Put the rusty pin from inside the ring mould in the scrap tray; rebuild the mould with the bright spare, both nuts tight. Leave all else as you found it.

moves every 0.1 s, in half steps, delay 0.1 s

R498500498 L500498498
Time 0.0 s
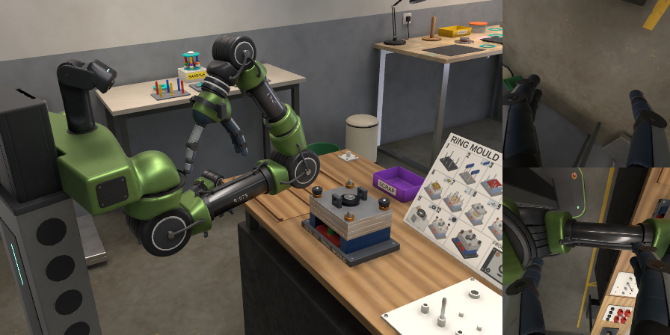C524 R472607502500600500576500564126t500425646i512574647m488574647e518628533 L448769707524588542429545445126t500575645i512426647m488426647e401707621

R498496498 L500496498
R498490498e500496502 L498490498e502488502
R500480498e500486500 L498478500e502478502
R500470496e500474500 L498468500e502466502
R498460496e500464500 L500458498e502456502
R498450498e500454502 L500448498e502450502
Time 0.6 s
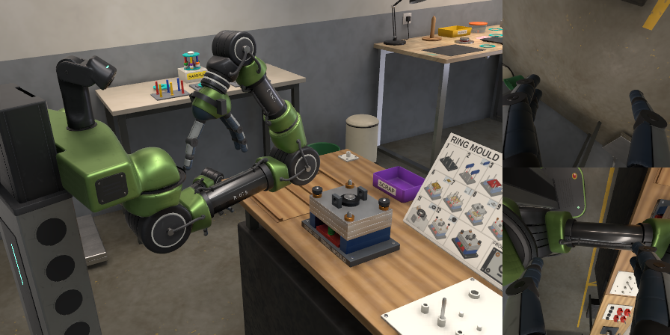C524 R472604502500600500576500564126t500425646i512574647m488574647e518625533 L448766708524588542429545445126t500575645i512426647m488426647e401704621

R498440498e498446502 L500438498e502448502
R498440498e498446500 L498440498e502448502
R498442498e500446500 L498440498e502448502
R500446498e500450500 L498444498e502446502
R500448498e500452500 L500446500e502446502
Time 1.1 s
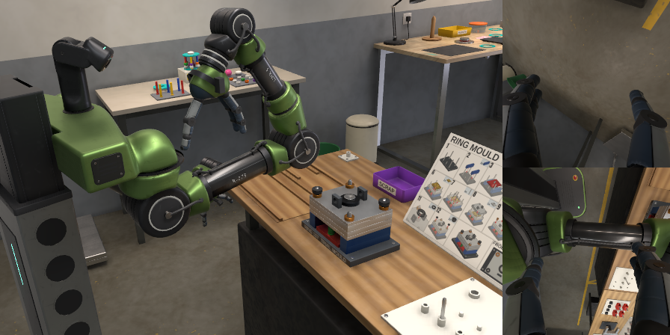C524 R472591502500600500576500564126t500425646i512574647m488574647e517610533 L448753707524588541429545445126t500575645i512426647m488426647e401691621

R500452498e500456500 L500450498e502446502
R498450498e500454502 L500448498e502446502
R498448498e500452502 L500446498e502446502
R498448496e500452502 L498446498e502446502
R498450496e500454500 L498448498e502446502
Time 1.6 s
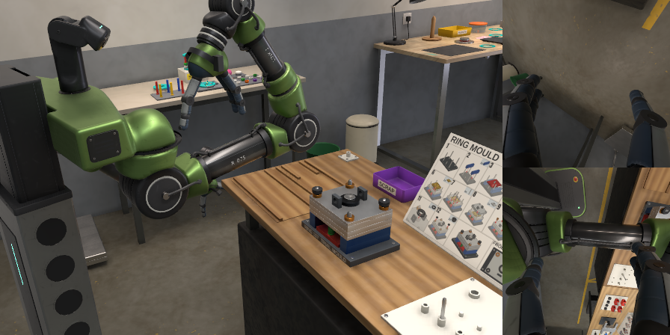C524 R472581502500600500576500564126t500425646i512574647m488574647e517601533 L448743707524588541429545445126t500575645i512426647m488426647e401682621

R498448496e500452500 L498448500e502446502
R498450498e500454502 L500448500e502446504
R498450498e500454502 L500448500e502446504
R500448498e500454502 L500448498e502446502
R500450498e500454502 L498448498e502446502
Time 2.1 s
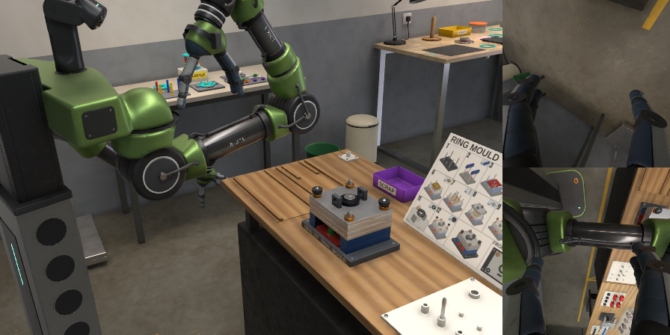C524 R472569502500600500576500564126t500425646i512574647m488574647e517588533 L448731708524588541429545445126t500575645i512426647m488426647e401669621

R498448498e500454502 L498448498e502446502
R498448498e500454502 L498446498e502446502
R498448498e500452502 L500446498e502446502
R498450496e500454500 L500448498e502446502
R498452496e500456500 L500450498e502446502
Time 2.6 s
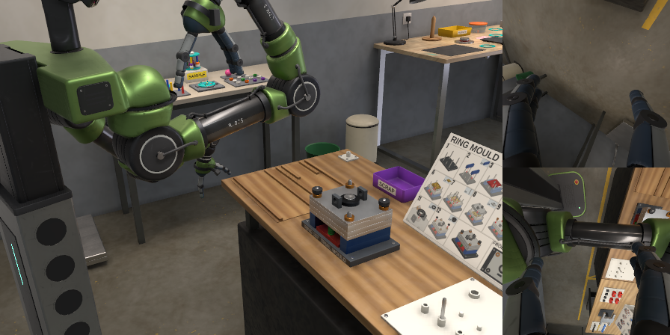C524 R472557502500600500576500564126t500425646i512574647m488574647e517577533 L448719708524588541429545445126t500575645i512426647m488426647e401658621

R498452496e500456500 L500450498e502446502
R500450498e500454502 L498448498e502446502
R500448498e500454502 L498446498e502446502
R498448498e500454502 L498446498e502446502
R498452498e500458502 L498452498e502446504
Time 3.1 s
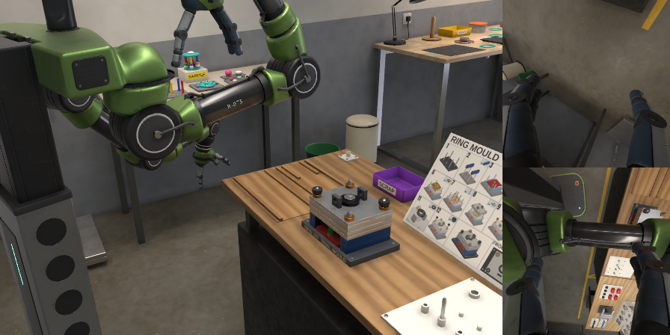C524 R472548502500600500576500564126t500425646i512574647m488574647e518568533 L448710708524588541429545445126t500575645i512426647m488426647e401649621

R498462496e500466502 L500460498e502446504
R498472496e500476502 L500470498e502456504
R498484498 Le502472504
R500492498
hold
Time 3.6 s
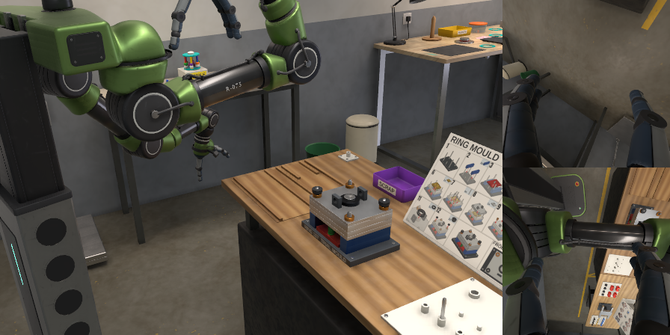C524 R472540502500600500576500564126t500425646i512574647m488574647e518561533 L448702707524588541429545445126t500575645i512426647m488426647e401640621

hold
hold
L498496498
B503499500
B512496501
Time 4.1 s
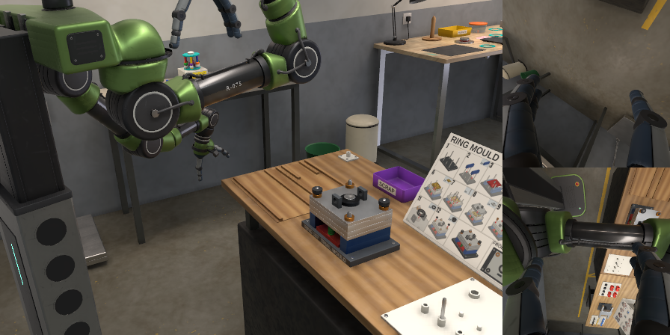C524 R472540502500600500576500564126t500425646i512574647m488574647e518560533 L448702708524588542429545445126t500575645i512426647m488426647e401640621

B523491502
B533487502
B540484503
B544483503
B545483503
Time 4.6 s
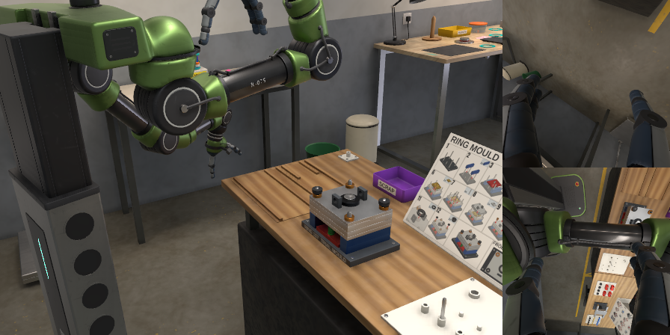C524 R492540509500600500576501565126t500425646i512574647m488574647e536561541 L465702715523588542430545445126t500575645i512426647m488426647e419639628

B543484503
B537486503
B528489502
B518493501
B508497501
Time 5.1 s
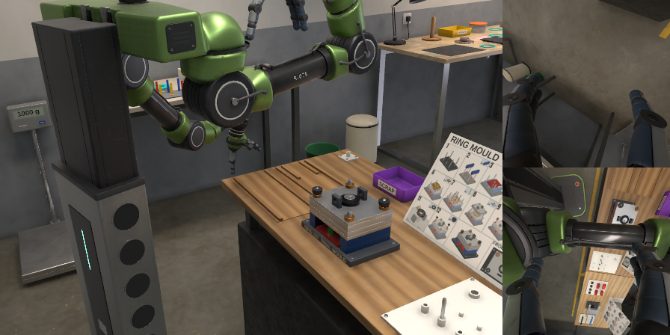C524 R510540517499600500575501566126t500425646i512574647m488574647e554560548 L482702722523588542430545444126t500575645i512426647m488426647e436640634

hold
hold
hold
hold
hold
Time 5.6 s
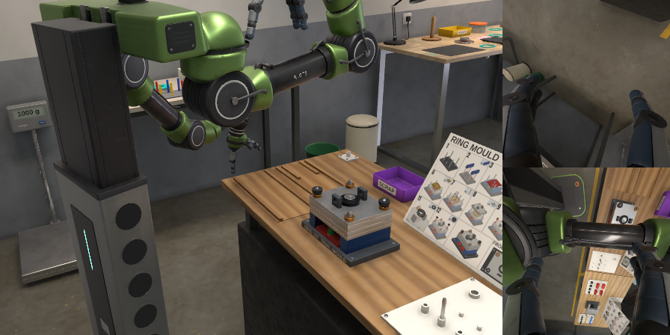C524 R509540516500600500575500566126t500425646i512574647m488574647e555560549 L481701722523588542430545444126t500575645i512426647m488426647e436640634

hold
hold
hold
hold
hold
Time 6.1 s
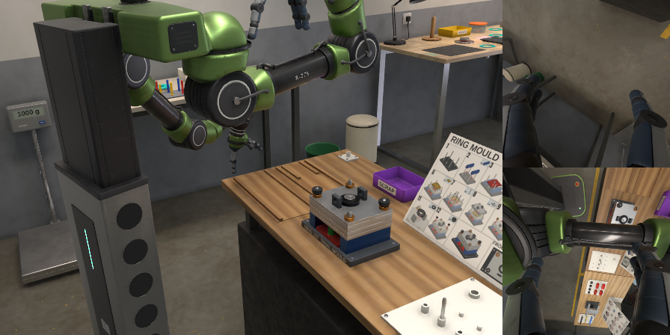C524 R510540516500600500575500566126t500425646i512574647m488574647e555560549 L481702722523588542430545444126t500575645i512426647m488426647e436640634

hold
hold
R513500489487516515500t500508500i500492500m500492500 L512484491502512500500t500491500i500509500m500509500
R529502480472534532500t500512500i500488500m500488500 L525470487504524498500t500488500i500512500m500512500
R549504471457552550500t500511500i500489500m500489500 L541456478506538498500t500489500i500511500m500511500
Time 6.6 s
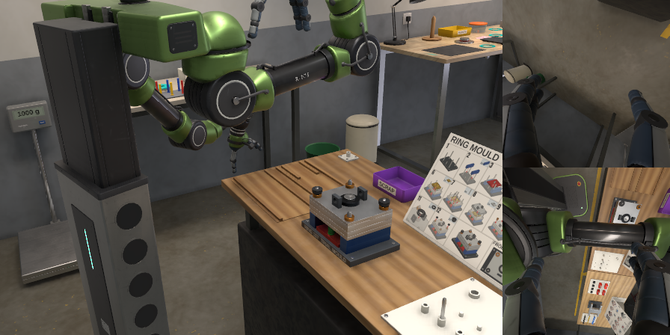C524 R511540515492599493580511559118t500432646i512567647m488567647e558565545 L483700721526587541427546449117t500568646i512434647m488434647e436640633

R562506465449560563500t500510499i500490499m500490499 L553448471508546500500t500489499i500511499m500511499
R568508460446560573500t500511500i500489500m500489500 L560440461508552502500t500489500i500511500m500511500
R570510456444558577500t500511500i500489500m500489500 L564436452510556501500t500489500i500511500m500511500
R570512454444552581500t500512500i500488500m500488500 L561434447512556503500t500488500i500512500m500512500
R570514454443546585500t500511500i500489500m500489500 L561436443512556503500t500488500i500512500m500512500
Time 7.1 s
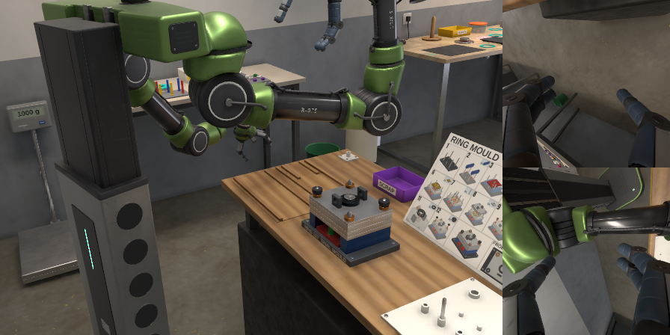C524 R525541507435571473572569507086t500448646i512551647m488551647e563598520 L496687713540585534414547483085t500552646i512449647m488449647e438644627

R571518452445534589500t500511500i500489500m500489500 L559438439512554505500t500489500i500512500m500512500
R575522452445524593500t500511500i500488500m500488500 L557440435512554507500t500488500i500512500m500512500
R579526452449512597500t500512500i500488500m500488500 L556444431512552507500t500488500i500512500m500512500
R582530453451500599500t500512500i500488500m500488500 L554446429510552507500t500488500i500512500m500512500
R582536457457486600500t500512500i500488500m500488500 L552448425510550507500t500488500i500512500m500512500
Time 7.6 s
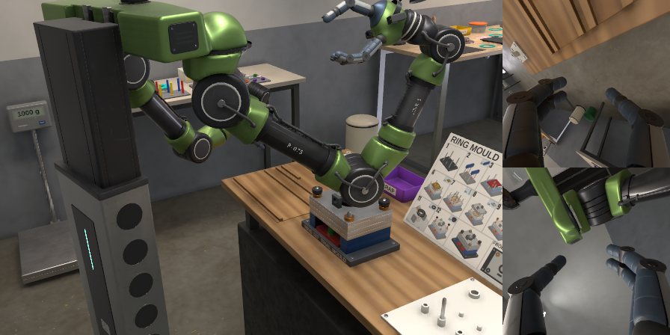C524 R541544496404498472509593464052t500465646i512534647m488534647e547632502 L509675698547585524412543523050t500534646i512467647m488467647e441646620

R584540463466474602500t500505500i500496500m500496500 L550448423510550507500t500495499i500503499m500503499
R587546473474466604500t500512497i500491498m500491498 L548452419510548507500t500481494i500514496m500514496
R589550481482460603500t500504500i500496500m500496500 L546454419510548507500t500497500i500502500m500502500
R594556491490456603500t500511497i500491498m500491498 L543456416510548507500t500484495i500513497m500513497
R594562499498454602500t500523491i500481494m500481494 L541458414510546507500t500505503i500499502m500499502
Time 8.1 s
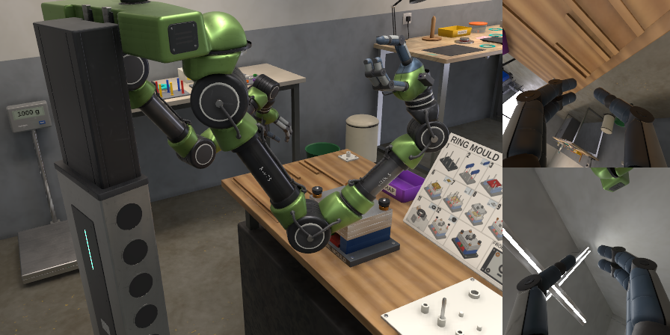C524 R562552489444428459455568443030t500477645i512524646m488524646e515655499 L520664680549586513425534557025t500520644i512478645m488478645e445648613

R597570509502458604500t500504499i500497499m500497499 L539458412510546507500t500492498i500506499m500506499
R595578517504462606500t500493503i500504502m500504502 L539460410510546507500t500508503i500496502m500496502
R589582523504468604500 L537462410510546507500
R584586527503472600500 L535464408510544507500t500507502
R574584526501478592500 L531466410508542506500
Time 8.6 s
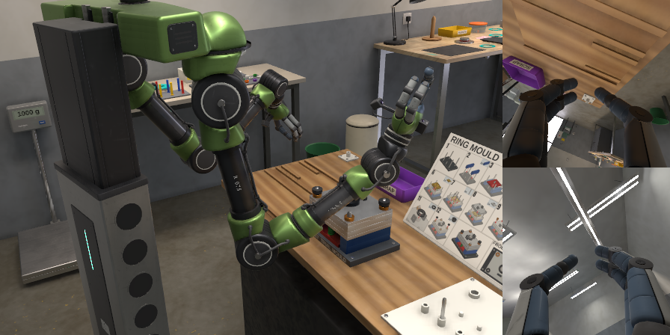C524 R583567492514415450436530430027t500478645i512522646m488522646e491663499 L528657662547588505445525580027t500522645i512478646m488478646e448648608

R565582524501482584500 L527468412508540506500
R557584525502482582500 L525470410508542506500
R554590529504480582500 L525472407510542507500
R550600531509478584500 L523472403510544507500
R544604534515476583500 L521474399510544507500
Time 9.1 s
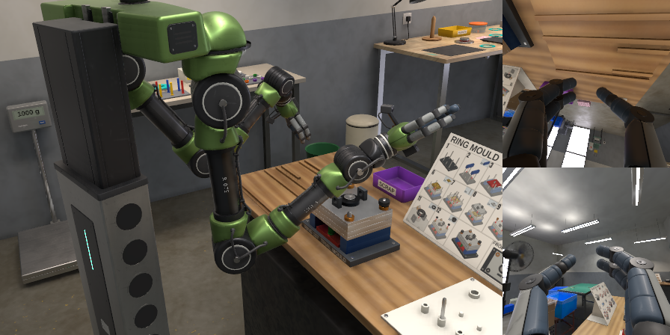C524 R599587497569444454440492420029t500476646i512523647m488523647e478664497 L534650642543590497472517594029t500524645i512478647m488478647e451649601

R532604538520476579500 L518476397510544507500
R522600543526476577500 L518478397511544509500
R513594547532478572500 L514480397511544509500
R505588552536480568500 L512482395511544509500
R495582556540482564500 L508486395511544509500
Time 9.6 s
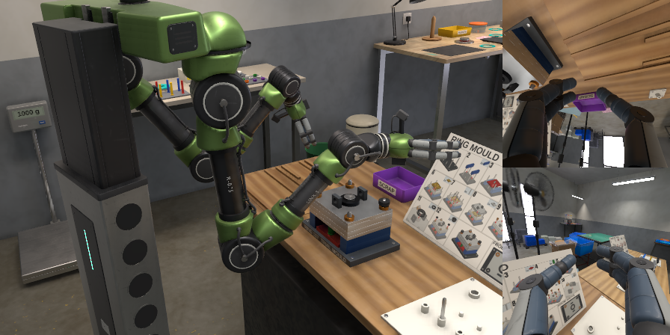C524 R606613507593506465466481408029t500476646i512523647m488523647e484663499 L538645617534594492507506600029t500524645i512478647m488478647e454649590

R487576561541486562500 L506490394511544511500
R477572563541488562500 L504496394511544511500
R472566566539492562500 L502500396511544513500
R466564568538494564500 L501506400511542513500
R460560568536496564500 L499510406511538515500
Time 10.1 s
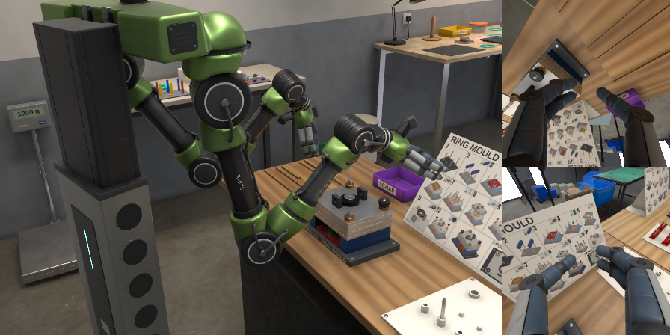C524 R603629520584551480479498402029t500476646i512523647m488523647e492662501 L539645596523597491536500593029t500524645i512478647m488478647e455648583

R454556567532498566500 L497514412511536515500
R447554565528500567500 L494516420511532515500
R443552563524502569500 L492518428509528514500
R441550559520504571500 L493520436509526514500
R441546553514506569500 L493520446507522514500
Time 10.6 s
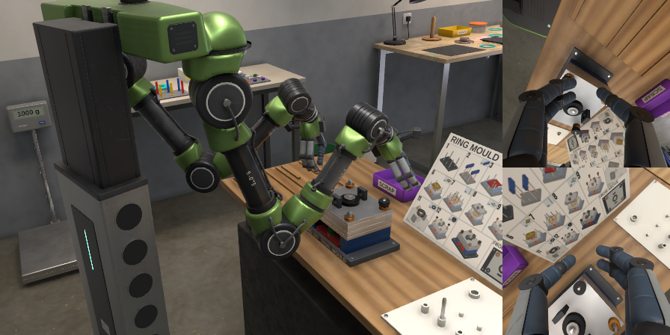C524 R591644536544590498476509403029t500476646i512523647m488523647e506659505 L537649576509600496560498580029t500524645i512478647m488478647e455648573

R440544547508506568500 L493520452507520512500
R446536541503506560500 L492518460507516512500
R456528532501506550500 L492516466507514510500
R469518522500504534500 L493512476
R483508511499502518500
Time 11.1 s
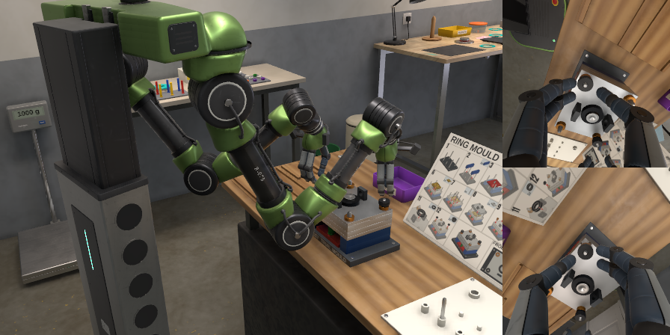C524 R580653545503600500469501405029t500476646i512523647m488523647e513656509 L536653568500600500569500572029t500524645i512478647m488478647e455648569

hold
L496498500
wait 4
R496498500 L496498500
hold
hold
L496498500
hold
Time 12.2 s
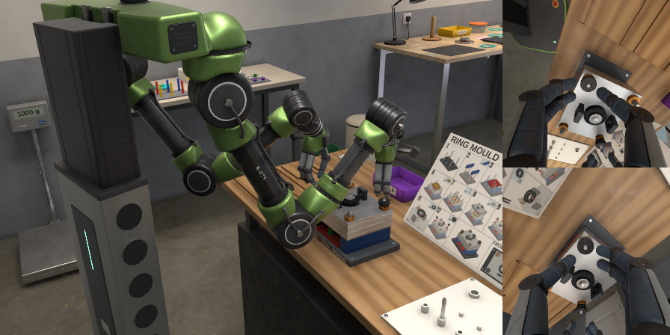C524 R579653546500600500469500405029t500476646i512523647m488523647e513656509 L536653568500600500569500572029t500524645i512478647m488478647e455648569

Re494492498 Le496492502
R496500500e488486495 L496500500e490486503
Re482478493 Le486478503
R496500500e477472491 Le482474505
Re475466491 Le480468505
Re475464491 Le480466505
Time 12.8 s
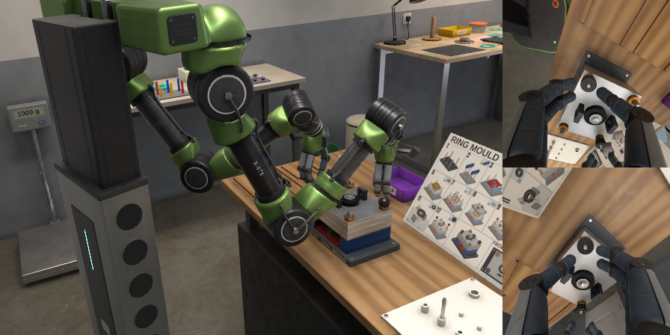C524 R579653546500600500469500405029t500476646i512523647m488523647e509651508 L536653568500600500569500572029t500524645i512478647m488478647e452643570

Re475464491 Le482464505
Re477464491 Le482466505
R496498500e482468493 L498498500e486468503
R498496500e486474495 Le488474503
Re492482496 L498496500
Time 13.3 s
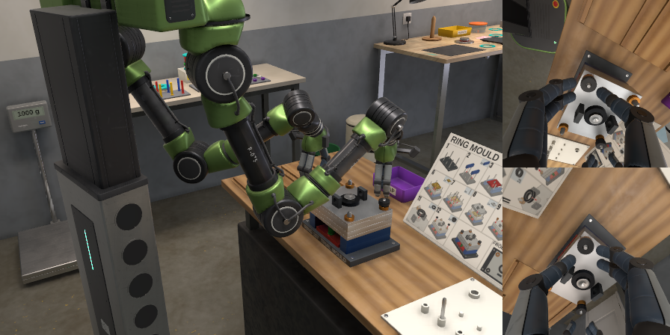C524 R579653546500600500469500405029t500476646i512523647m488523647e504644506 L536653568500600500569500572029t500524645i512478647m488478647e448637571

hold
hold
L496498500
hold
hold
R502508502500490500500 L504510502500502500500
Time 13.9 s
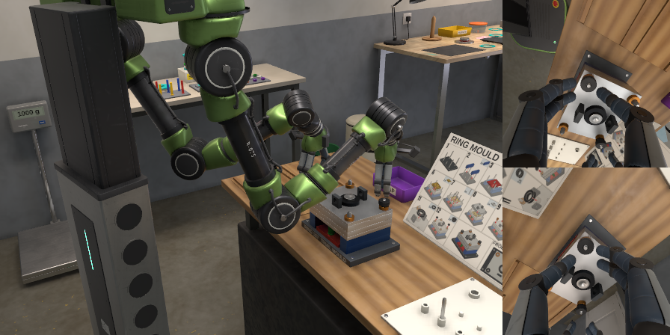C524 R579653546500600500469500405029t500476646i512523647m488523647e504643506 L536653568500600500569500572029t500524645i512478647m488478647e447636571

R506522504500484500500 L512522505
R506532504500486500500 L512532505
R502534502 L506534504
R498532500 L498534502
R498528500 L494530500
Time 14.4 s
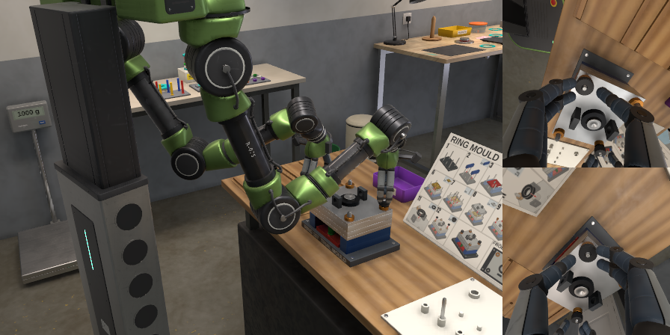C524 R581659546500600500476500403029t500476646i512523647m488523647e503643506 L538659568500600500570500572029t500524645i512478647m488478647e447636571

R496520500
R496510502 L498508496
R497502514 L505502478
R503498522 L502500466
R534496502 L472498494
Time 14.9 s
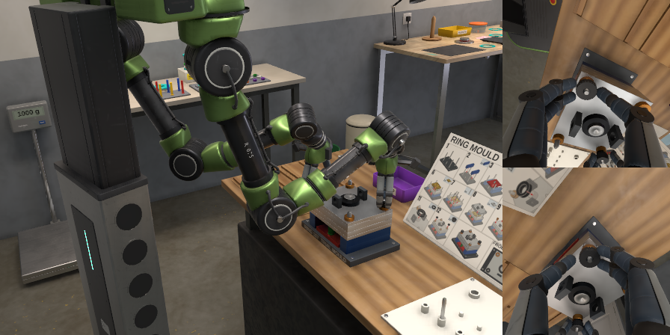C524 R580662547500600500476500403031t500476646i512525647m488524647e502643505 L538662566500600500570500572029t500524645i512478647m488478647e446636571

R559498475i500496499 L440498535
R525496453i500495499m500494499 L452500573t500496499
R459496452i500498500 L494500572t500492499
R394496494m500498499 L563498509t500497499
R376496543 L601496434t500499500
